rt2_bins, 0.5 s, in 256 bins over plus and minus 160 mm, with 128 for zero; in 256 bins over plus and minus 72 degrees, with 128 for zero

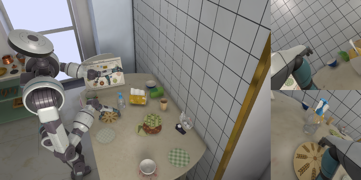R 416 79 6, 1 -1 -100, 99 -12 1, 119, tips 19 -28 142, 30 148 142, 5 149 142. L 597 411 179, 66 -1 -75, -75 1 -66, 119, tips 22 38 138, 30 -152 138, 5 -153 138. Base. Camera 229 -1295 1441, 24 73 -64, 94 -35 -4

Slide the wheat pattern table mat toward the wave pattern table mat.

0 129 128 146 128 127 128 0 128 126 127 128 130 127 128 130 127 111 123 125 124 136 136 0 128 124 130 128 132 131 128 132 131 128 128 128
